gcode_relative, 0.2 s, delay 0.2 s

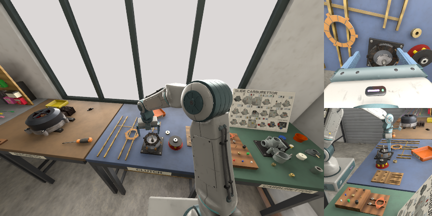R 473 254 69, 0 0 -100, 18 -98 0, 110. Base. Camera 11 153 619, 80 3 -60, 4 -100 0

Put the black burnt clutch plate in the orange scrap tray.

G91 G1 X-2.3 Y5.8 Z-1.3 A0.0 B0.0 C-17.3 S39.7
